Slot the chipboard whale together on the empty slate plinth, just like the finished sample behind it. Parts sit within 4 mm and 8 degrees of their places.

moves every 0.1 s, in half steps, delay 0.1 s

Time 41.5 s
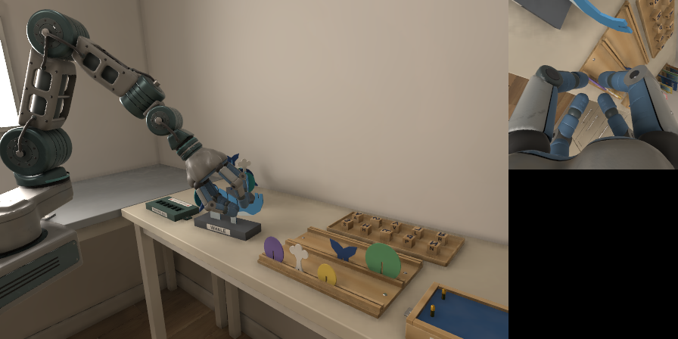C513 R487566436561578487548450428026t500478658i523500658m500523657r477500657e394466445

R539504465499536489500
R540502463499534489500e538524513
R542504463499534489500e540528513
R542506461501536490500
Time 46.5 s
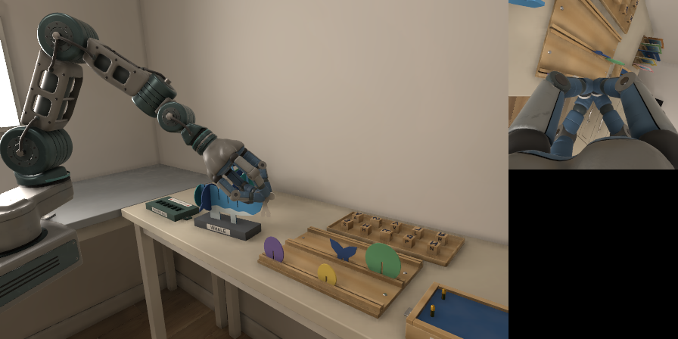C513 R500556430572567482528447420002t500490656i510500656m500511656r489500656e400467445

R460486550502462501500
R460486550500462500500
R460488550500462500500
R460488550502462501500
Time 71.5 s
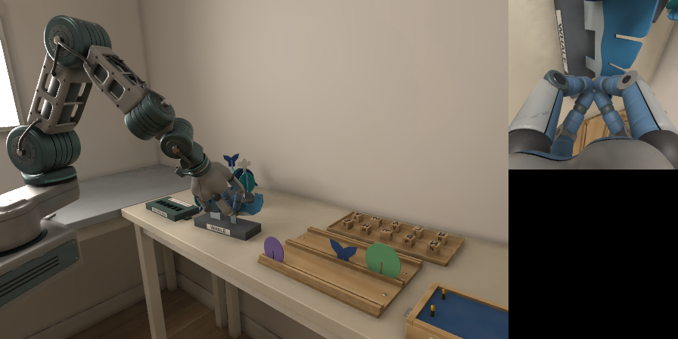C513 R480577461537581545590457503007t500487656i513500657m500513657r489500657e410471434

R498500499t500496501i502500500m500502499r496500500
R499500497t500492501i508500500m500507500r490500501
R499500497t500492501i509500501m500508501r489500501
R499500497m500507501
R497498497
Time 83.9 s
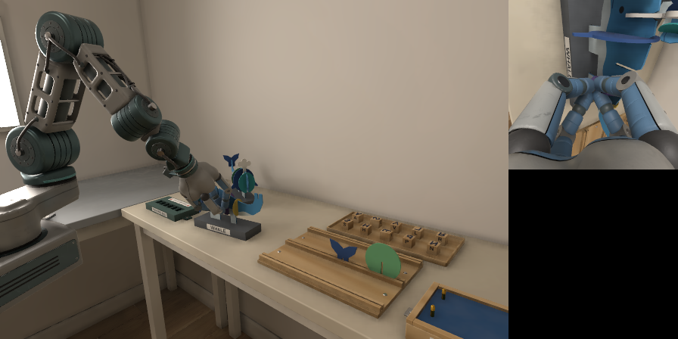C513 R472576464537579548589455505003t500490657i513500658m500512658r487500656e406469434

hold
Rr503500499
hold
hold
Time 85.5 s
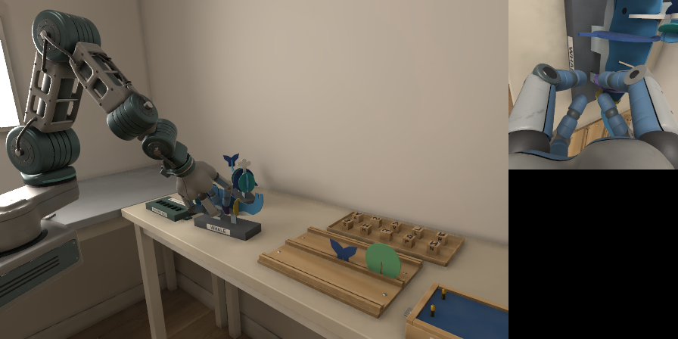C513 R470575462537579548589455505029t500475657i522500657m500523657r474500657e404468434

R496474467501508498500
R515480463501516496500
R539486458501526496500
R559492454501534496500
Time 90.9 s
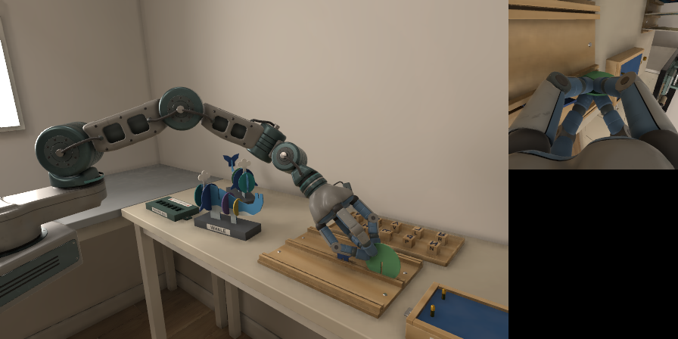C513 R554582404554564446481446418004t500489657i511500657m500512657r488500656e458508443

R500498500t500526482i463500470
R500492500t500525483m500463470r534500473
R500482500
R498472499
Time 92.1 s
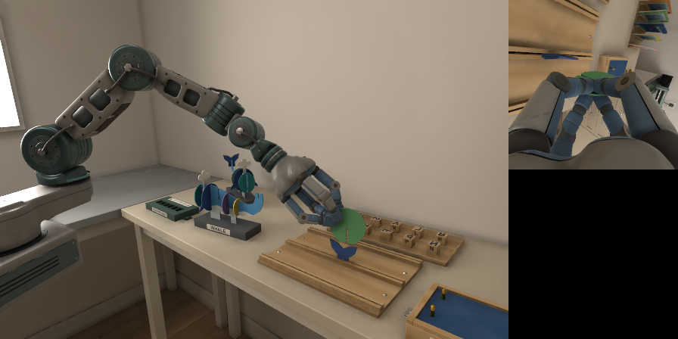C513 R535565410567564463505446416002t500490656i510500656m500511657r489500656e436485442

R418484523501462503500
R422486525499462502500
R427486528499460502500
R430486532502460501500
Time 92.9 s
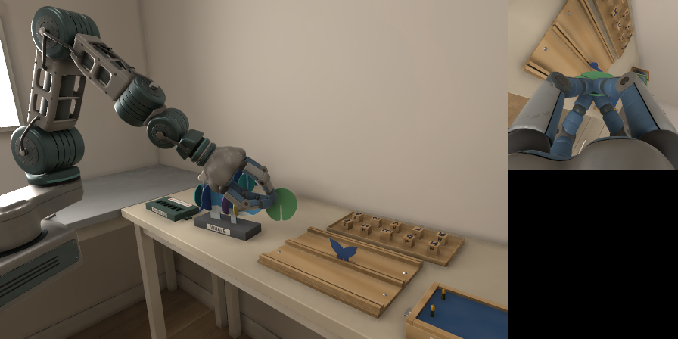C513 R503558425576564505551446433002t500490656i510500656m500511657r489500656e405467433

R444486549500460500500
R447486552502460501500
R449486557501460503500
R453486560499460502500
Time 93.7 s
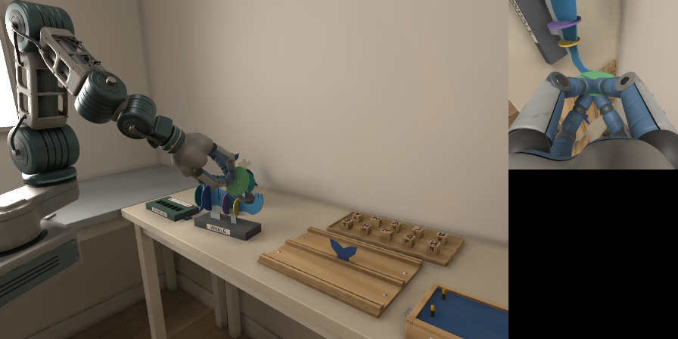C513 R479551451561564546579445472002t500490656i510500656m500511657r489500656e392463433

R451488578501464503500
R458494570502470501500
R466500556500478500500
R477506537
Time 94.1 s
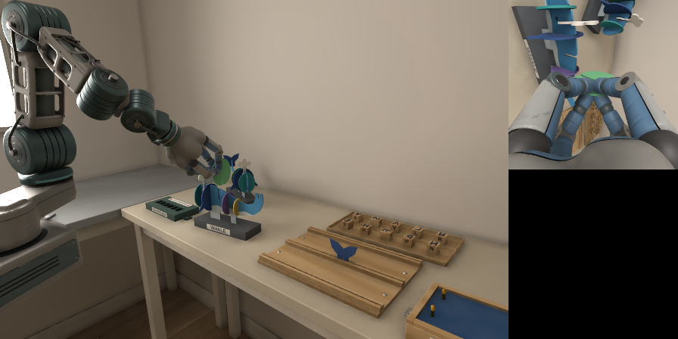C513 R469550468548564560583446492002t500490656i510500656m500511657r489500656e389463436

R487512521
R495508509
hold
hold
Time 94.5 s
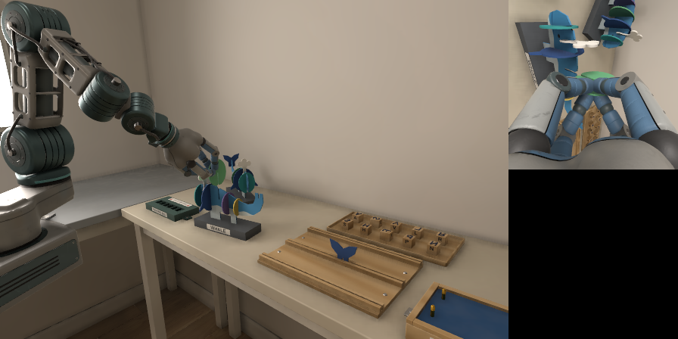C513 R466551472546565561584446494002t500490656i510500656m500511657r489500656e388463437

R498506499504500499500
R498514499507500498500
R500516500505500497500e511512487
R500516500
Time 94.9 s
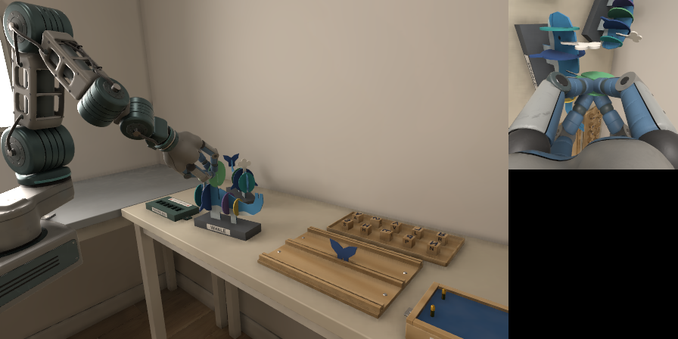C513 R466553472547562563583445492002t500490656i510500656m500511657r489500656e389463435

R498522499
R503530499
R503534499
R498532499t500524484i463499469m501463470r534499472
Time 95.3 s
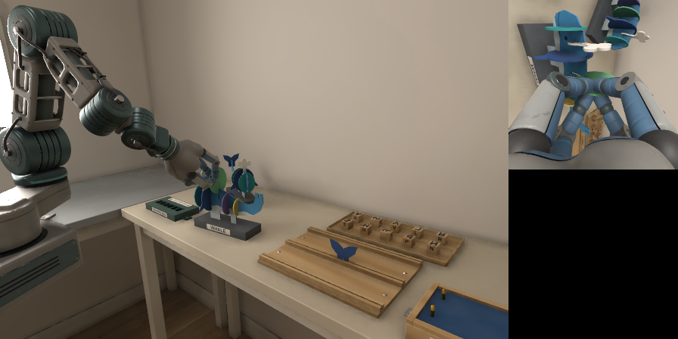C513 R466558472547562563583445492002t500490656i510500656m500511657r489500656e393466433

R498524499
R500516500
R500512500i463499469m501463470r534499473
R500514500i463499469m501463470r534499473
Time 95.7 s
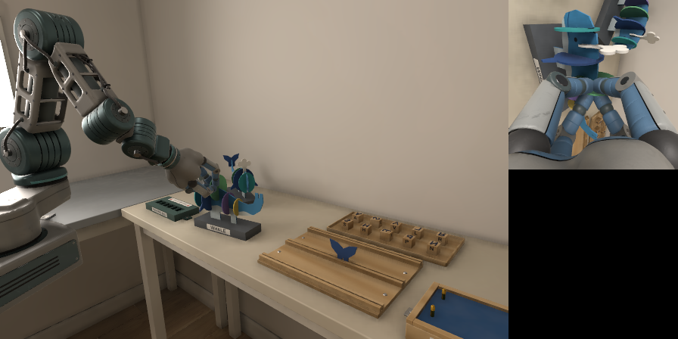C513 R466563472547562563583445492002t500490656i510500656m500511657r489500656e397468432

R500522500i463499469m501463470r534499473
R500528500i463499469m501463470r534499473
R500530500i463499469m501463470r534499473
R498528499i463499469m501463470r534499473
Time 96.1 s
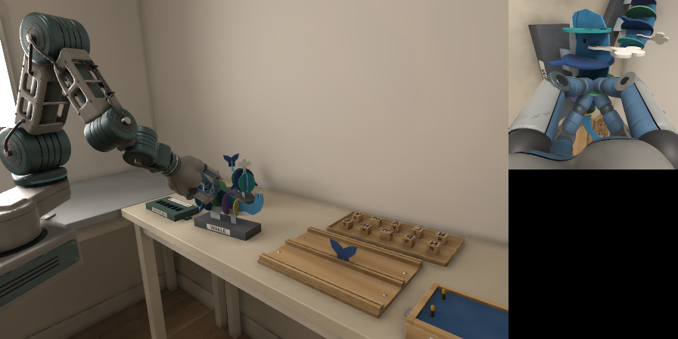C513 R466568472547562563583445492002t500490656i510500656m500511657r489500656e400470430

R498520499i463499469m501463470r534499473
R500512500i463499469m501463470r534499473
Ri463499469m501463470r534499473
Ri463499469m502463469r534499472
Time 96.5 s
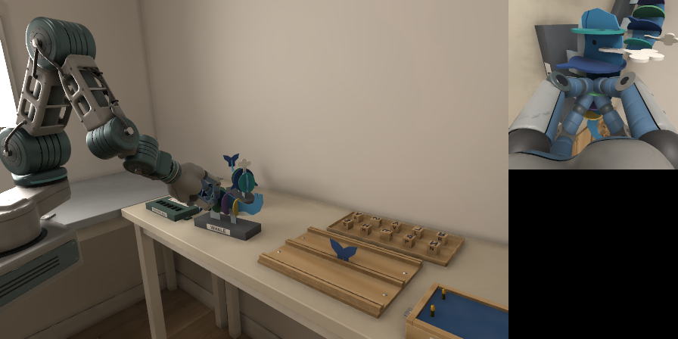C513 R466572472547562563583445492002t500490656i510500656m500511656r489500656e404473429

Ri463499469m502463469r534499472
Ri463499469m502463470r534499473
Rt500518489i470499478m501470479r527499481
R499502497t500506497i489500494m501489494r510500495
Rt500499500i501500500m500501500r499500500
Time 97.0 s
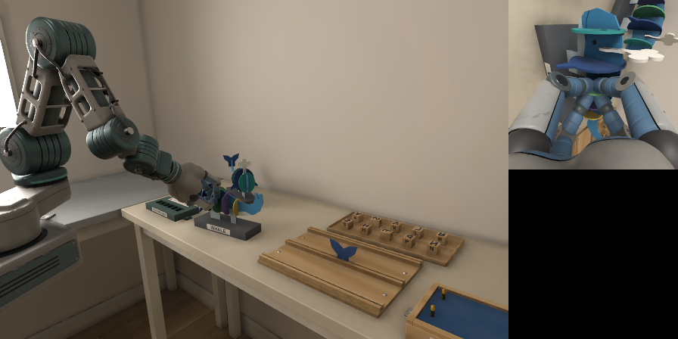C513 R466572472547562563583445492003t500490656i511500656m500511657r488500656e404473429

R499500497t500497500i503500500m500503500r497500500
Rt500496499i504500499m500504499r496500499
R499500497t500490500i510500500m500509500r490500500
R497500497t500489501i511500500m500510500r488500501
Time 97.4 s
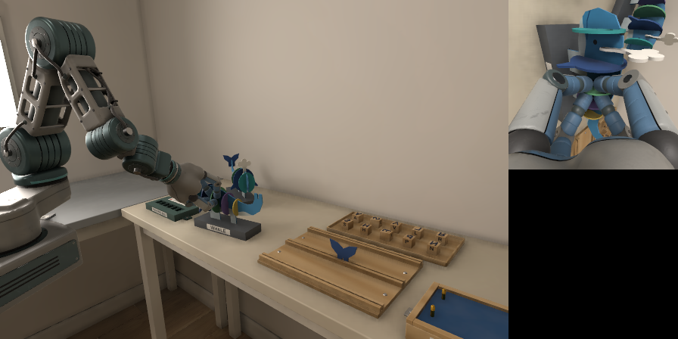C513 R466572471547562563583445492012t500485656i515500656m500516657r484500656e403473428

R494494494t500493501i507500501m500506501r494500501
R491486489t500499501i502500501r499500501
R485476480
R484472473500502500500m500499500
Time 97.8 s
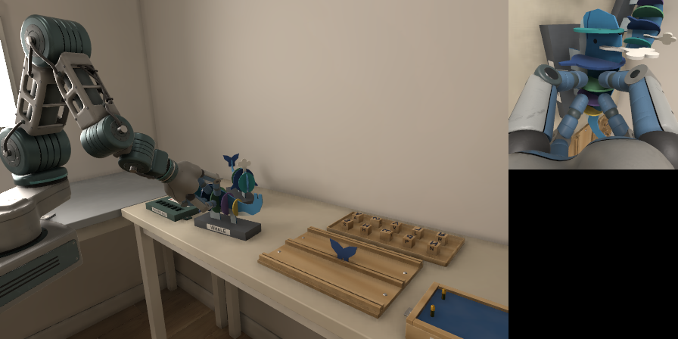C513 R464570469547562563583445492027t500477658i523500657m500523657r476500657e402472428

R494476466500510500500
R513482462500518500500
R535490459499526502500
R551496456499532502500
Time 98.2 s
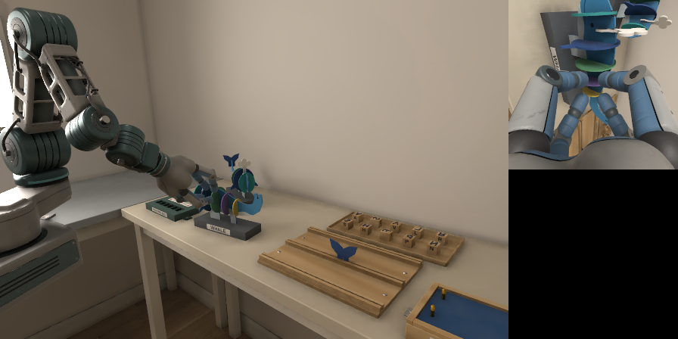C513 R465565461553562558582445484026t500478658i523500658m500522657r477500657e396468428

R556500458499536502500
R556502464500538500500
R553504467500538500500
R551506468499536502500
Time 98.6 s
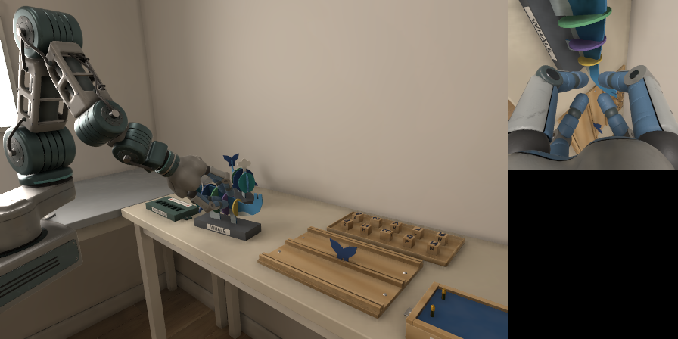C513 R477566452566563542575446463026t500478658i523500658m500522657r477500657e397467430

R550506470499536502500
R549506472499538502500
R547506473499538502500
R547504473497538501500
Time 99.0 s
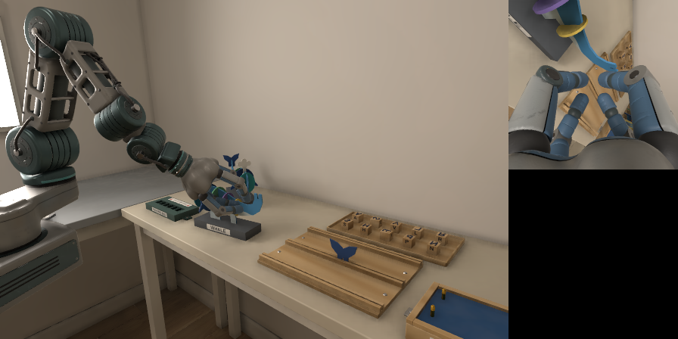C513 R488567445573564523564447444026t500478658i523500658m500522657r477500657e401467434

R547504473497538501500
R547504473499538502500
R547506473499538502500
R549504474497538501500
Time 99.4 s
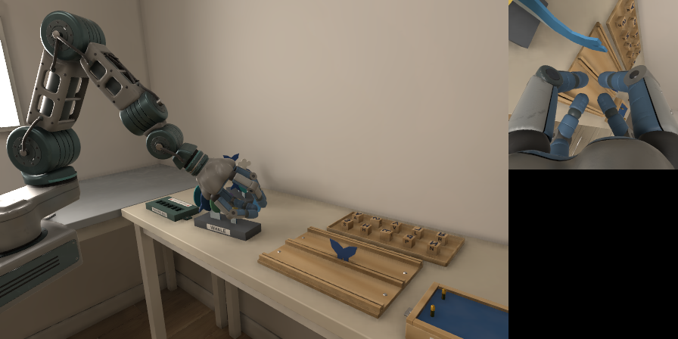C513 R499568439576565502546448428026t500478658i523500658m500522657r477500657e405468439

R549504474498538499500
R549504472500538500500
R550506470499538502500
R552508471499538502500
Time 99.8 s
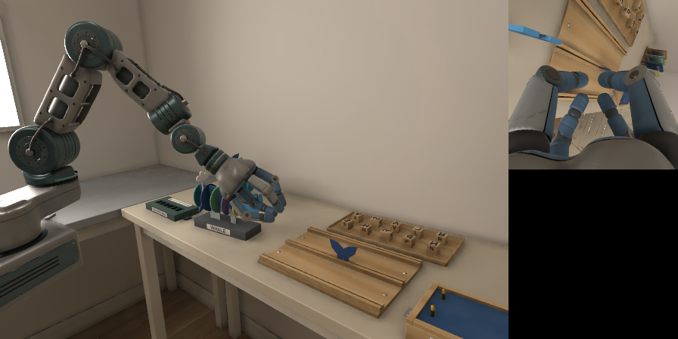C513 R510569432573565481525448418026t500478658i523500658m500522657r477500657e413472445

R553510473499538502500
R556512472499538502500
R562516472497536501500
R565522475497536501500
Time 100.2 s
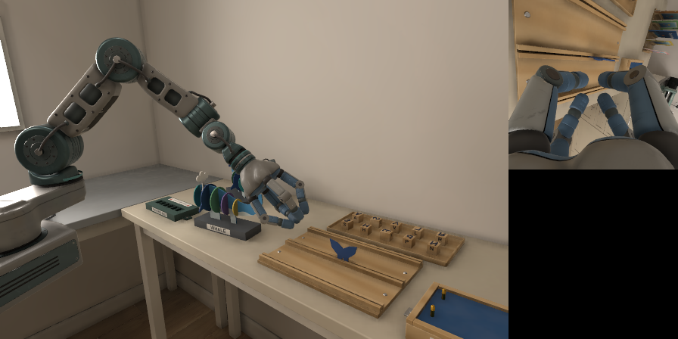C513 R521571425564567461502448415026t500478658i523500658m500522657r477500657e425480450

R563528481499534502500
R559530486499528502500
R547530492500516500500
R532524500
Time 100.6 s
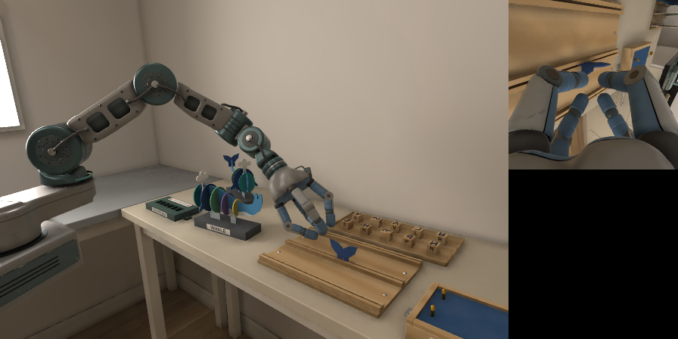C513 R534577421552567447484447417026t500478658i523500658m500522657r477500657e442494454

R514512503
hold
R500500500500500500500
hold
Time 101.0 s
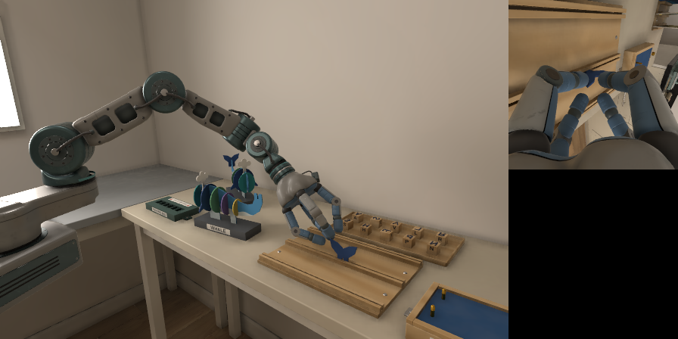C513 R537580421552567447483447417026t500478658i523500658m500522657r477500657e446499454

hold
R506510496
R511522491
R515528488
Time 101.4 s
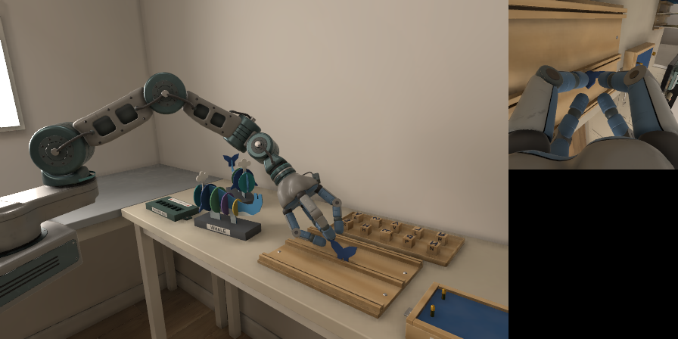C513 R538581421551567447482447417026t500478658i523500658m500522657r477500657e447499454

R512526489499498497500
R506520494
R504510495500500500500
hold
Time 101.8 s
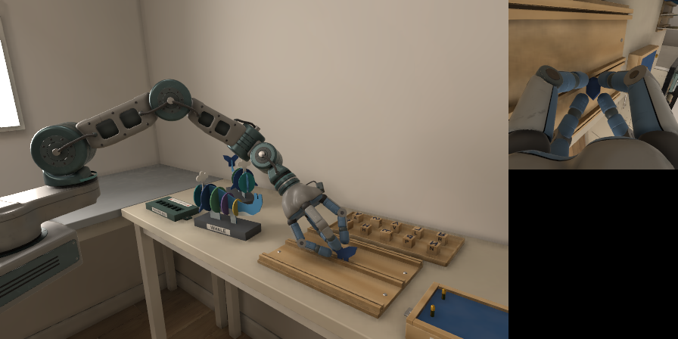C513 R540586419552566447483447417026t500478658i523500658m500522657r477500657e450503453

hold
R500500500
hold
Rt500505500i495500500m500496500r505500500
hold
Rt500506500i495500500m500495500r505500500
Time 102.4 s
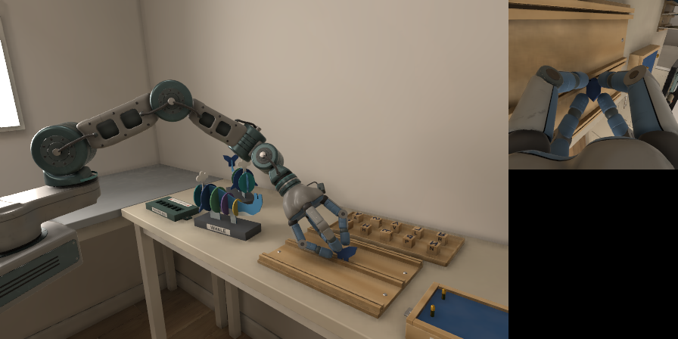C513 R540587418552567447483447417024t500479658i522500658m500521657r478500657e450504453

Rt500506500i495500500m500495500r505500500
Rt500506500i495500500m500495500r505500500
Rt500506500i495500500m500495500r505500500
Rt500501500i494500500m500495500r505500500
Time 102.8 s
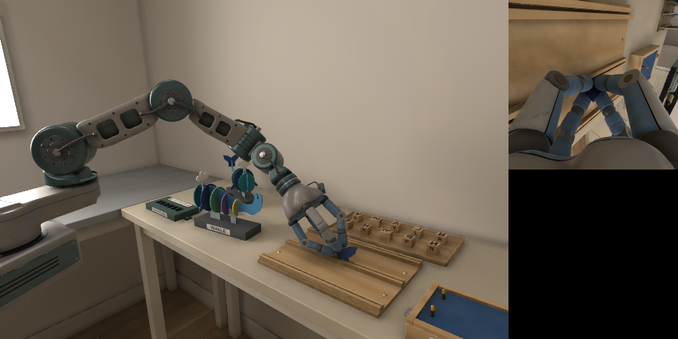C513 R540587418552567447483447417010t500487658i515500658m500516657r484500657e450504453

Rt500500499i494500500m500500499r500500499
Rt500512493i485500491m500485491r515500491
Rt500523486i471500479m500470480r530500480
Rt500529480i462500467m500461469r539500469
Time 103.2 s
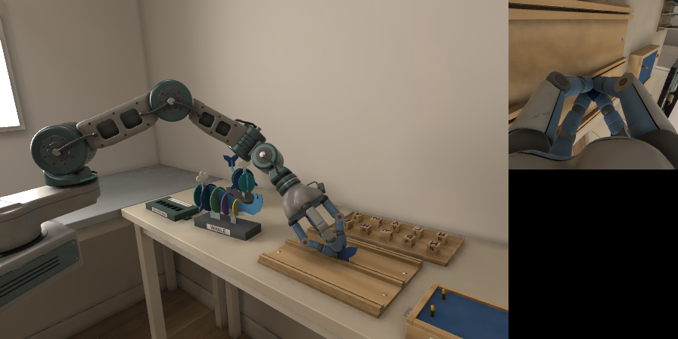C513 R540586418552567447483447417007t500488657i511500658m500514657r486500657e450504453

R498492499t500527481i463500469m500463470r537500470
R498484499m500464471r536500471
R500472500t500526482
R500462500500498500500
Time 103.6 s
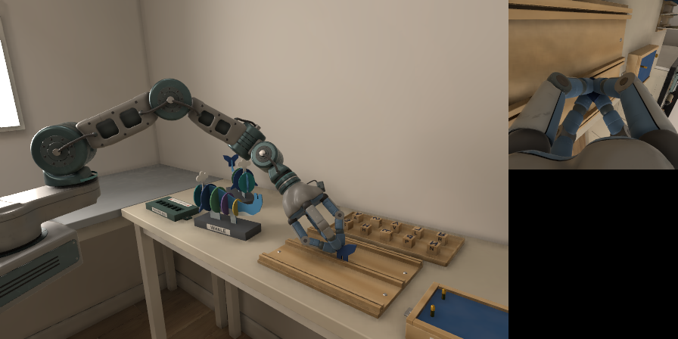C513 R540585418552567447483447417003t500490657i510500657m500511656r489500656e450503453

R490454505500486500500
R480454510500472500500
R473458516501466498500
R470468520500464500500
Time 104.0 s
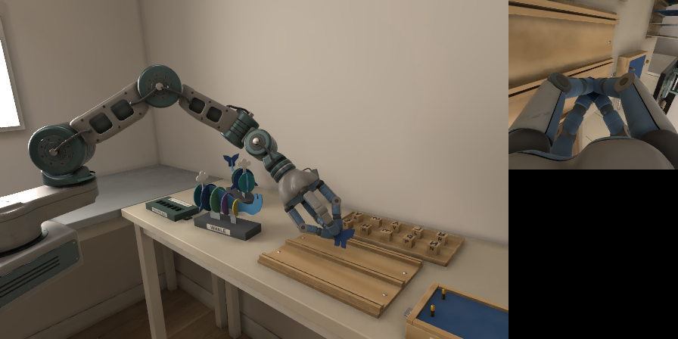C513 R539576420558567453491447416003t500490657i510500657m500511656r489500656e443493451

R468474521500464500500
R468476519500464500500
R469480517500464500500
R471482518502464501500
